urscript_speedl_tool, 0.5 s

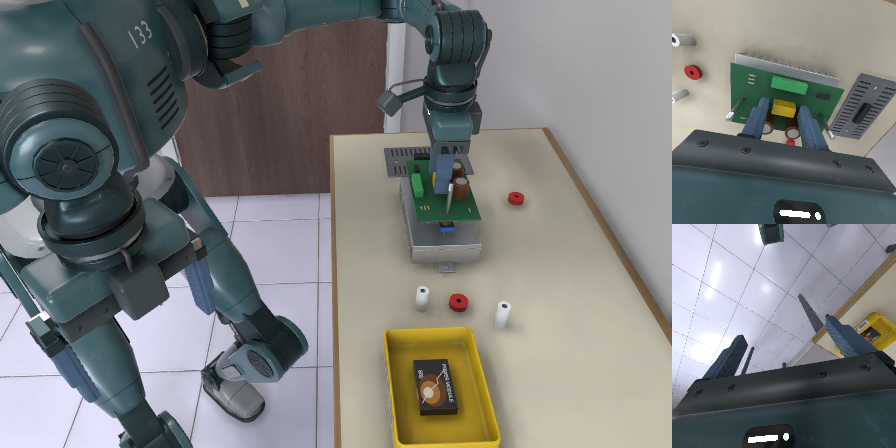R -178 379 279, 0 100 0, 67 0 74, 110. L 140 464 631, 0 100 -1, -1 1 100, 41. Base. Camera 1325, -2 66 75, 100 3 0

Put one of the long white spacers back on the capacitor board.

speedl(in_tool([0.000, 0.000, 0.000, 0.00, 0.00, 0.00]), a=5) # right
rq_move(0) # right
speedl(in_tool([-0.028, -0.091, -0.118, 0.00, 0.00, 0.00]), a=5) # left
rq_move(160) # left
set_base([0.000, 0.000, 0.000])
